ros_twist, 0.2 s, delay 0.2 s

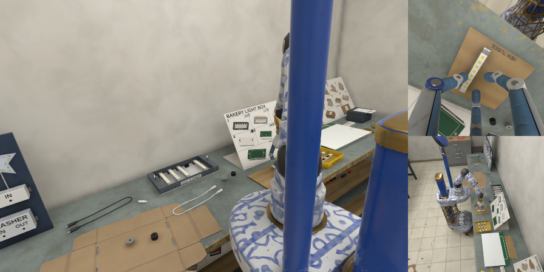R 351 -277 66, 0 -1 -100, -1 100 -1, 35, tips 0 -25 147, 22 13 147, -22 13 147. Base. Camera -280 452 594, 82 -44 -36, -51 -86 -10

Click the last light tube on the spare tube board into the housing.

twist: {linear: {x: 0.003, y: 0.000, z: -0.075}, angular: {x: 0.00, y: 0.00, z: 0.00}}
gripper: {position: 0.035}
thumb: {thumb_x: 0.000, thumb_y: 0.000, thumb_z: 0.000}
index: {index_x: 0.000, index_y: 0.000, index_z: 0.000}
middle: {middle_x: 0.000, middle_y: 0.000, middle_z: 0.000}
cmd_vel: {linear: {x: 0.000, y: 0.000}, angular: {z: 0.00}}
